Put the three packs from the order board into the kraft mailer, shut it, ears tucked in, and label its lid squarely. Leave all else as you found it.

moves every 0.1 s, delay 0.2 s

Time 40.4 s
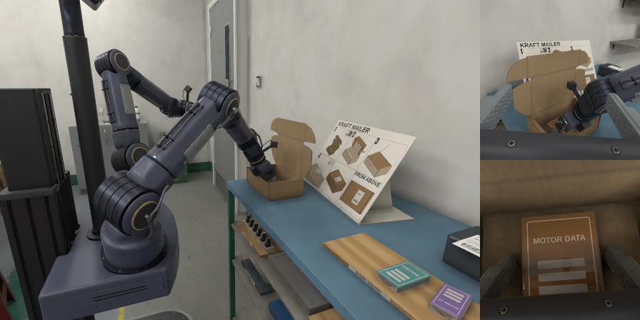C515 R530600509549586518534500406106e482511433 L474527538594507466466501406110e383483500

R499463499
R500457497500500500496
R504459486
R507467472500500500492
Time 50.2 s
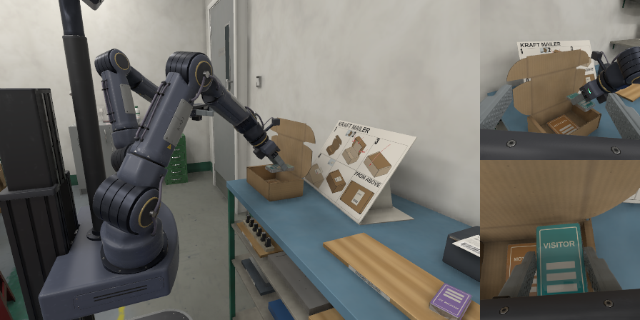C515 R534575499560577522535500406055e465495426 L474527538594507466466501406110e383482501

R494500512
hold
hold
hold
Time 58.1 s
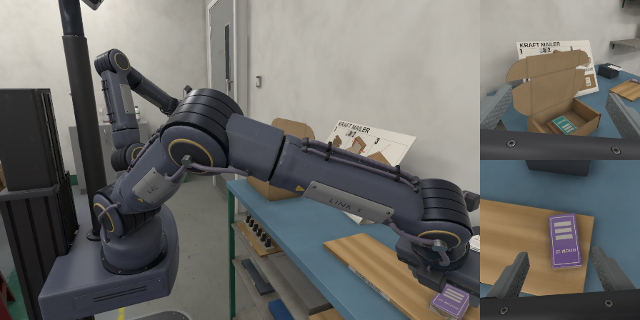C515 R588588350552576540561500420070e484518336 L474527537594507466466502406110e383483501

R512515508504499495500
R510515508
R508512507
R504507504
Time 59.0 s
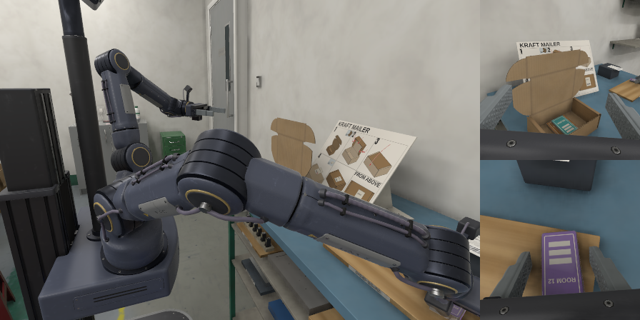C515 R596597354557568545562500422067e489528333 L474527537594507466466502406110e383483501

hold
R499498501500500499460
R499499501500500499460
R499497500500500500490
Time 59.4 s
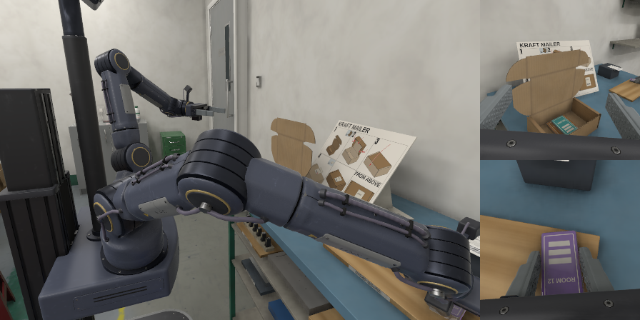C515 R596597354558568545562500421044e489528333 L474527537594507466466502406110e383483501

R497488498500500500490
R495477497500500500490
R494472497
R495473497
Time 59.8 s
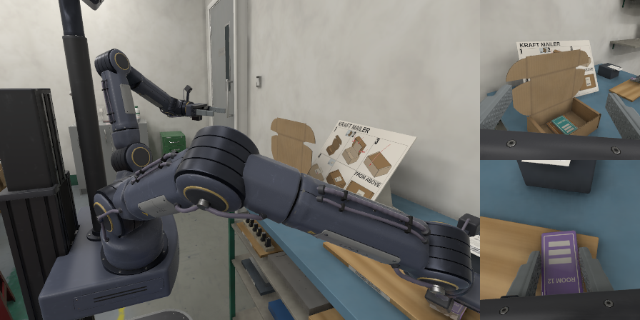C515 R595593353557568545562500421044e488526333 L474527537594507466466502406110e383483501

R497483498
hold
hold
hold
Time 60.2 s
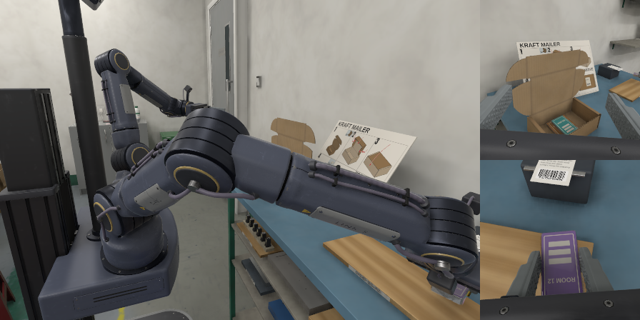C515 R594586352557568545562500422044e486522334 L474527537594507466466502406110e383483501

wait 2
R494496511
R490492523500501500500
R485488535500503500500
R482487542500503500500
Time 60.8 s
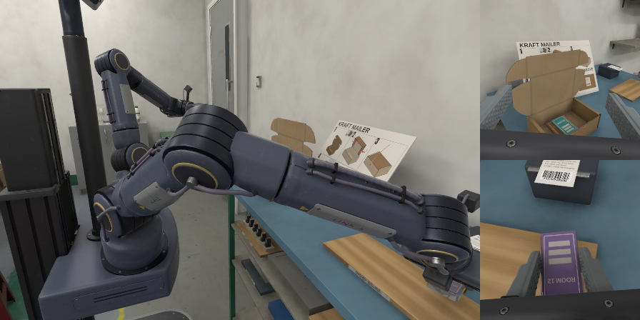C515 R592584357558568545561500421044e484518335 L474527537594507466466502406110e383483501

R480485546500503500500
R480486546500502500500
R479487546500502500500
R479487547500503500500
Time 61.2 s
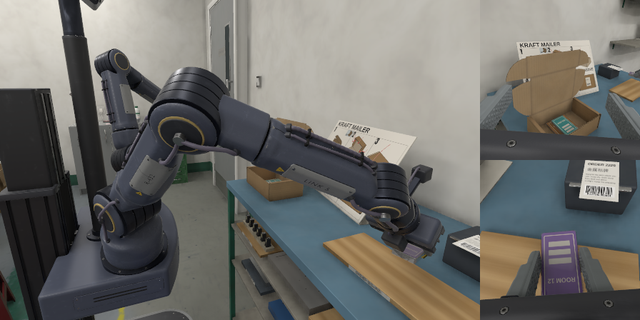C515 R584579376560568542558500418044e478507342 L474527537594507466466502406110e383483501

R480488547500503500500
R480490548500502500500
R480492547500502500500
R479493547500502500500
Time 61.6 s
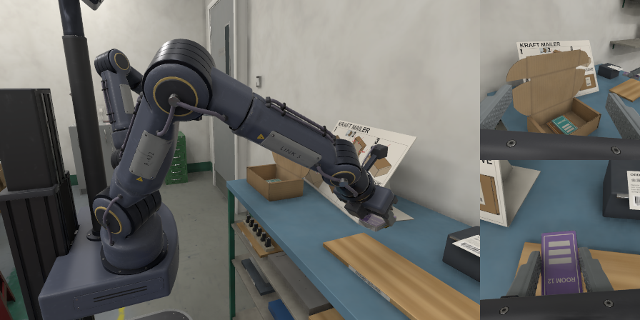C515 R576575397562568539554500416044e474497353 L474527537594507466466502406110e383483501

R479494548500503500500
R480495548500503500500
R480496549500502500500e494487536
R479497549500502500500e493489538
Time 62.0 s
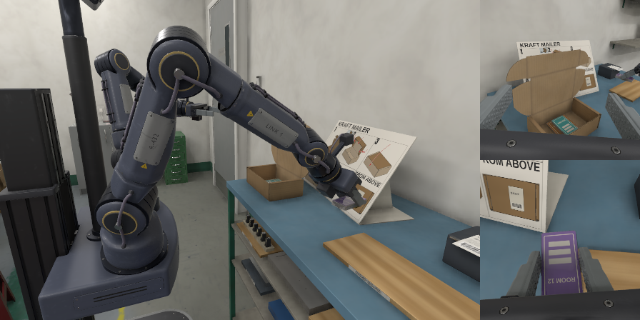C515 R566572420563568536550500414044e471490367 L474527537594507466466502406110e383483500

R480498547501502500500e491490542
R479498548501502500500e488492548
R479498548500503500500e484493552
R479498547500503500500e481497553
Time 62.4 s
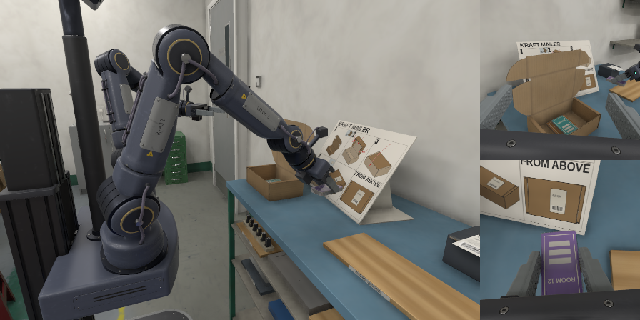C515 R559572439564568535548500412044e467486386 L474527537594507466466502406110e383483501

R480499548500503499500e478500553
R479499549e477504551
R479500549500502500500e477507548
R479502548501503500500e478510545
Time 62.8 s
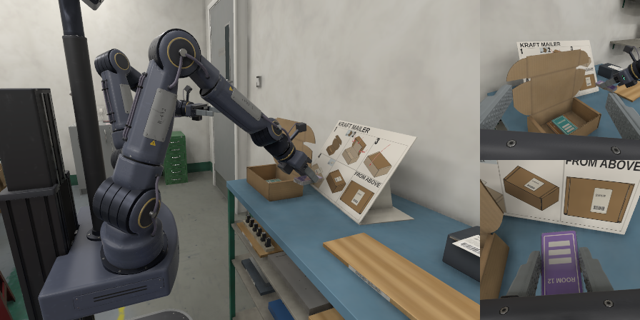C515 R551572460566568532544499410044e458485408 L474527538594507466466501406110e383483501

R479503548501503500500e478512543
R480502546500503500500e479514539
R479503548500503500500e480517537
R480504548500503500500
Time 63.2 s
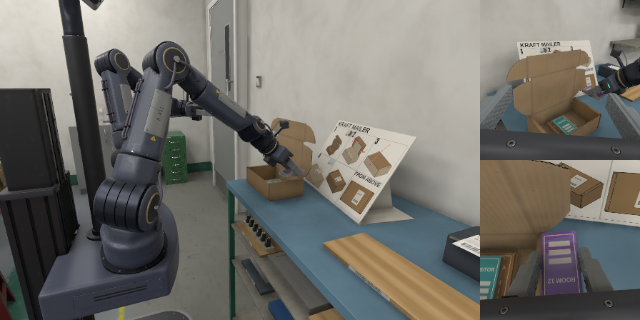C515 R542573481567568529540500408044e449490427 L474527538594507466466502406110e383482501

R480504546501503500500
R480503545501502500500
R483503537500502499500
R488502527
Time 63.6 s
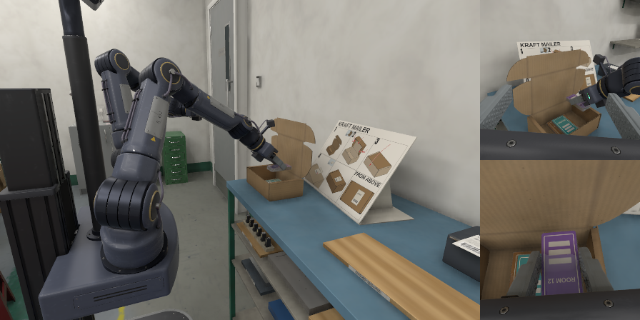C515 R534575501568568526536500407044e441499440 L474527538594507466466501406110e383483501

R494500513501500500500
R497499503
hold
R499499499500500500500
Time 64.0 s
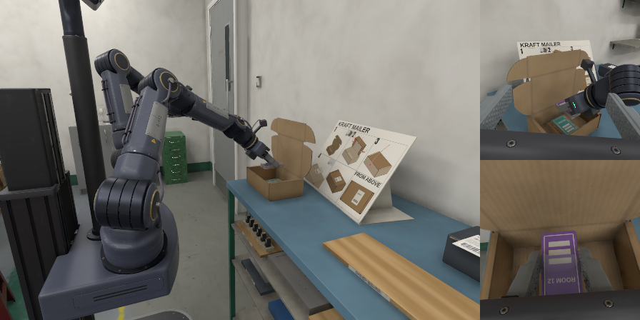C515 R530576509569568526535500406044e439502445 L474527538594507466466501406110e383483500

hold
hold
R500505499
R499513499
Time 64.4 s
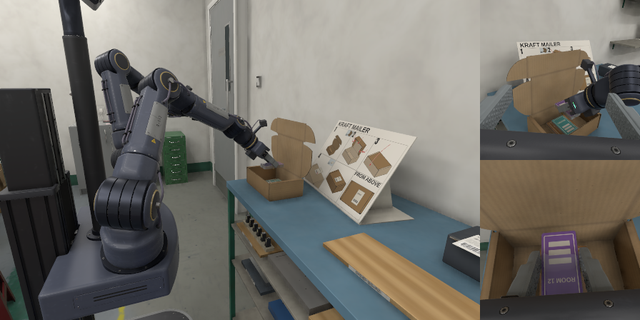C515 R530576509569568526535500406044e439502445 L474527538594507466466501406110e383483501

R499521499500501500500
R499525499
R499523498
R499518498
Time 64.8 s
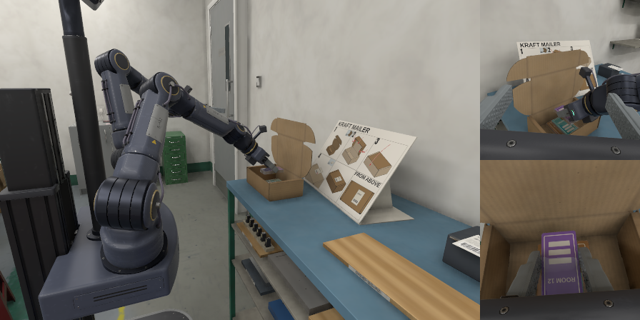C515 R530585509569568525534500406044e439507449 L474527538594507466466501406110e383483501

R499513499
R500510499500500500515
R500505498
hold
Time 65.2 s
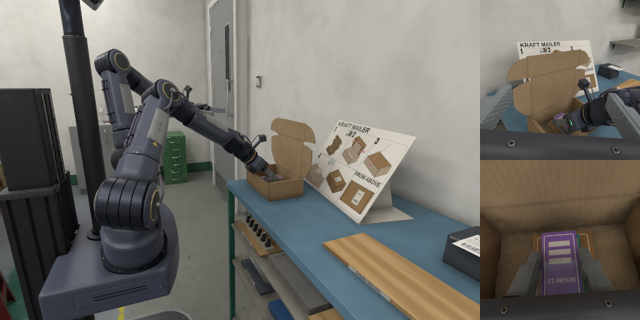C515 R530592509569568525534500406044e438511452 L474527538594507466466501406110e383483500

R499499499
hold
hold
hold
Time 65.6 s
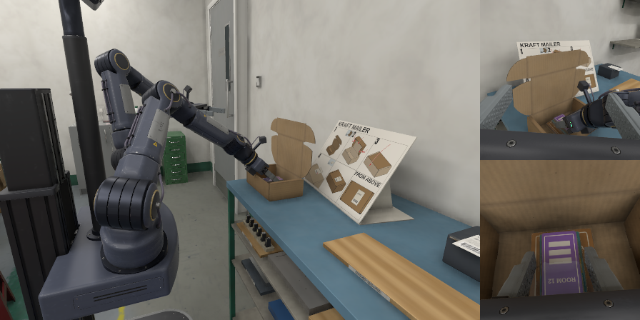C515 R530592509569568525534500406059e438511453 L474527538594507466466502406110e383483500

hold
hold
hold
R500499498
R500499497
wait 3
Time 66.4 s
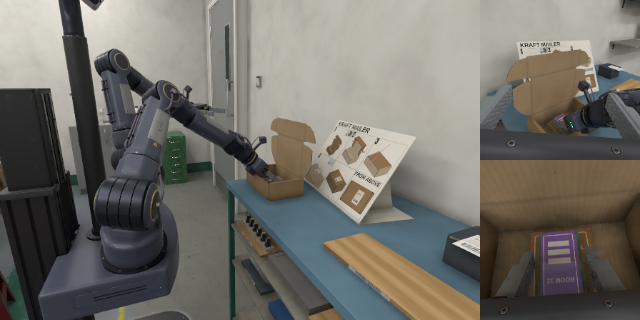C515 R530592509569568525534500406059e438511452 L474527538594507466466501406110e383483501

R499488499 L509502495501502502475
R499475499 L521506490503505504460
R499463496502501502500 L533509485504508507460
R500458492504503505495 L540509483504510508460
R501460483508508510500 L544507481504510508460
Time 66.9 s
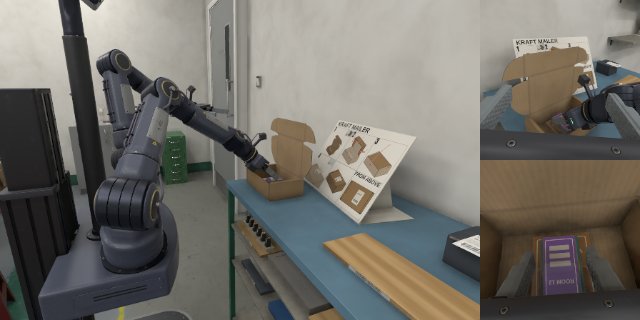C515 R530585509569568525534500406059e439505447 L481529535592512462461502408109e386483505

R500467474513512516490 L545505481505509508460
R500473469516514519500 L545507481505509508468
R500476470516514520490 L544511481504509508500
R501478471515514520500 L540519483504509507500
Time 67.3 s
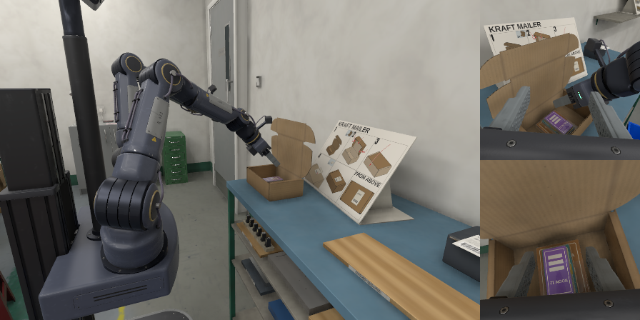C515 R530569500559576528519520404049e446492431 L500533527582526449447503415054e397486515

R503480470515514520497 L535524485504509507500
R505482469516514520500 L528523487503507506500
R506486469516514520500 L519516491503504504500
R508488469516514520500 L509507496502502502500
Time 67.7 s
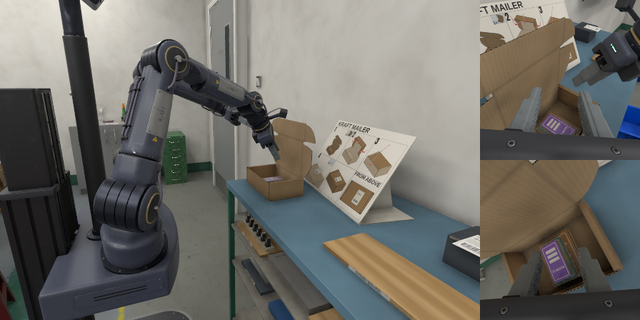C515 R531561488541584536489544411042e454486413 L517542521571538440435500424042e412491522

R510491469515514519500 L502501498
R513494469515514519500
R514496469516514520500
R516497469516514519500
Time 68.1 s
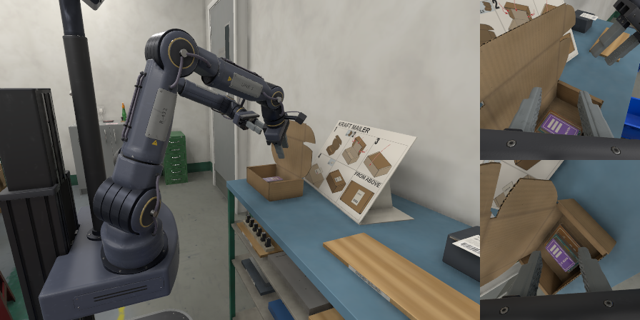C515 R535556475526583549456555429042e462484399 L521545519568541439433500426042e415492523

R518497470516514519500
R519497473516514519500
R520495473516514520500
R520494475515513520500
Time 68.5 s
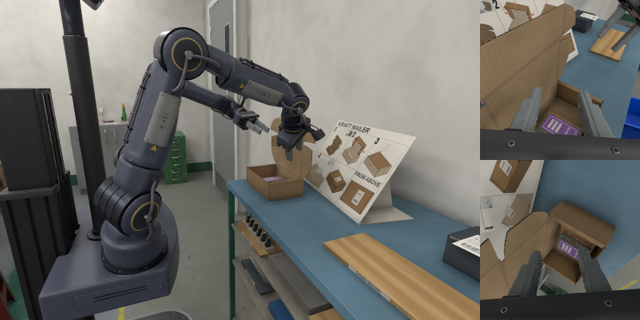C515 R543555462514575564427552455042e469486390 L521545519568541439433500425042e415492523

R522494477515514519500
R524494478516515519500
R524493479516514519500
R525492479516514519500
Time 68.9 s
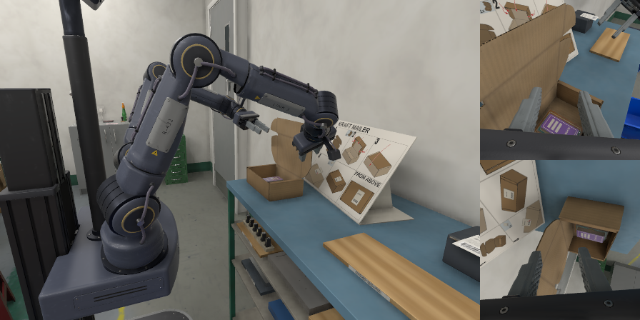C515 R553553451509562578408535483042e477491385 L521545519568541439433500425042e415492523

R524493480515513519500
R519494484513511515500
R514495488509508511500
R506496494505504505500
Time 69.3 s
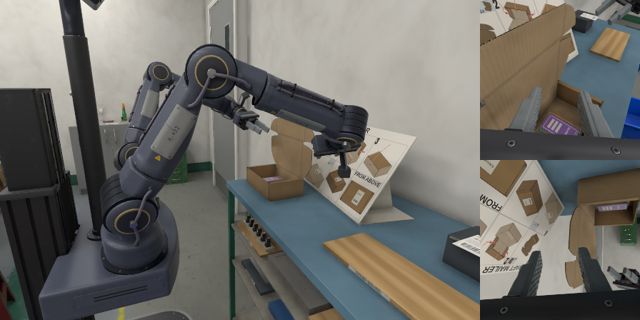C515 R564550442511544589401505510042e485496382 L521545519568541439433500425042e415492523

R501499498
hold
hold
hold
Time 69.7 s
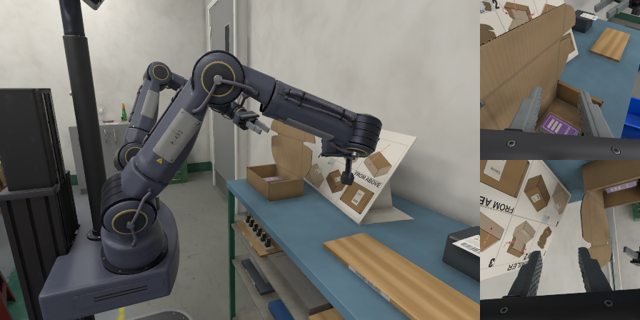C515 R566549440513540591401500513042e486497381 L521545519568541439433500425042e415492523

hold
R499499501 L498499499
hold
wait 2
B498504500
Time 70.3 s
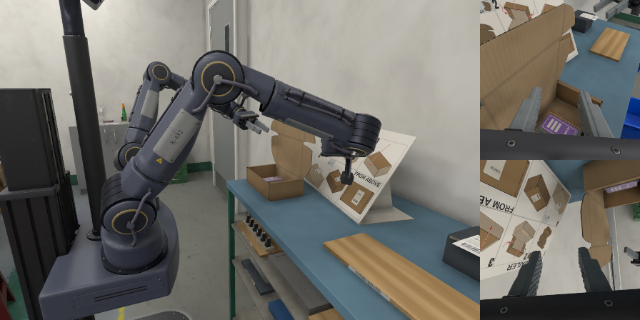C515 R566549441513540591401501513042e486497381 L521545519568541439433500425042e415492523

B494514500
L498499501 B488528500
B483541499
B481547499
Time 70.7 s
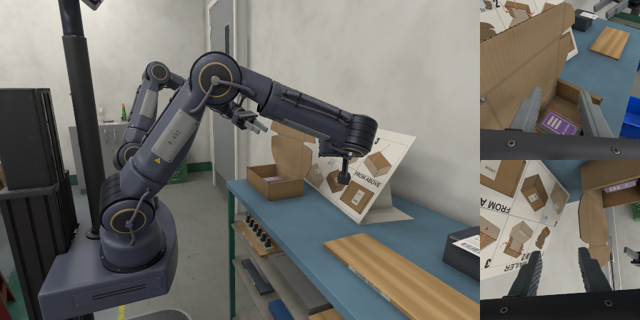C515 R562549445512540591401500513042e481497386 L517545523568541439433500425042e410492528

B480548499
B481545500
B485536500
B491522500
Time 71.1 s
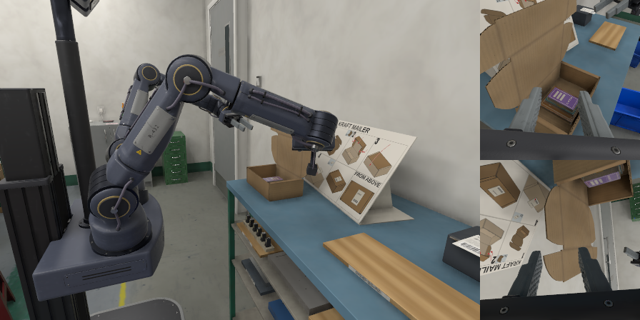C515 R546549461513540591401501514042e466497402 L501545540568541439433500426042e396492544

hold
R502501495500500501500
hold
R497498501
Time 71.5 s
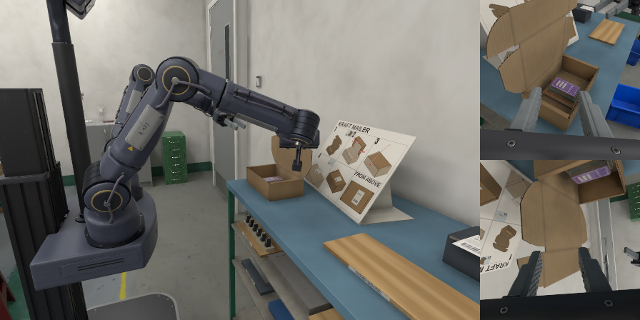C515 R543549465513541590401500514042e463497407 L498545543568541439433500426042e392492548

hold
hold
hold
R510503504 L510502503
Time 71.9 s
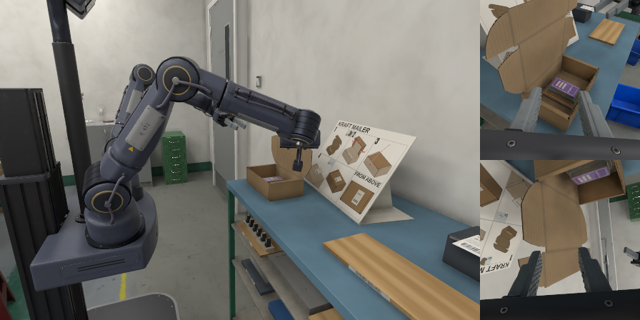C515 R543549466512541590401500514042e462497407 L498545544568541439433500426042e392492548

R522506509 L522506508
R531510517500501500500 L535511513
R531510523500501500497 L542512516500499500500
R520509526 L545512516
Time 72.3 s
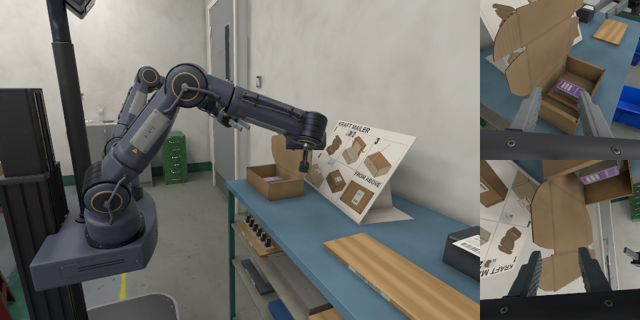C515 R551552470513541590401500514042e469503410 L507548547568541439433500426042e400496552

R509509526 L544511513500499499497
R503509525501501499496 L537509502500499499496
R502508522501503499500 L530507491
R499505513500508500497 L524508484
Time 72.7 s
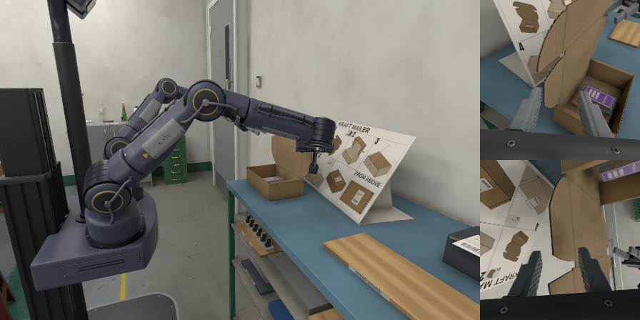C515 R558557482514540590401500515038e475509416 L527554551568541439434500425042e417508555

R496501503500513500500 L519509484
R495498498500515500497 L513507486500496500497
R495498498500516500500 L508505490500492500500
R495499499500515500497 L501501494500489499497
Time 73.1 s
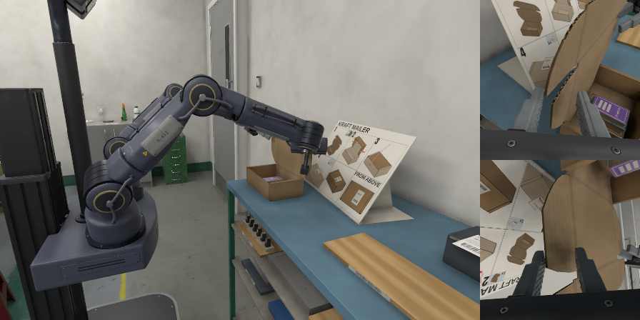C515 R557558484528540587405500531032e470503417 L535557546570541441436500424035e423511553

R494499499500515500500e483485501 L497499497500486499500
R494499500500515500497 L495499499500485500497
R494499501500515500500 L495499498500485500500
R495499501500515500497 L495499497500485500497
